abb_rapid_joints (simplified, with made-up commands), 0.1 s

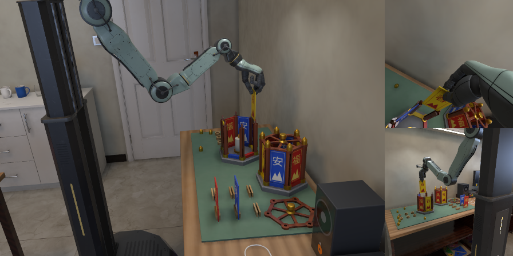R joints -14 26 98 -13 -84 16, 725 137 348, 8 0 -100, 99 -9 8, 0, tips 19 47 149, 31 62 151, 8 65 149, -14 51 67. Torso joints 803. Base. Camera 394 -1309 774, 2 93 -38, 100 -5 -7
MoveAbsJ [-14.3,26.1,97.6,-12.5,-83.7,16.4], v10, fine, tool0;
g_MoveTo 0.0;
Set_thumb [19.3,46.8,148.7];
Set_index [31.3,62.5,150.7];
Set_middle [7.7,64.9,149.3];
Set_ring [-13.7,51.4,67.3];
Set_torso [803.2];
Set_base [0.0,0.0,0.0];

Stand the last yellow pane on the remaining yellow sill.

MoveAbsJ [-14.3,25.3,96.6,-12.5,-81.9,16.7], v100, fine, tool0;
g_MoveTo 0.5;
Set_thumb [23.3,72.7,137.7];
Set_index [27.1,47.5,144.5];
Set_middle [7.1,54.6,143.6];
Set_ring [-13.6,51.0,67.5];
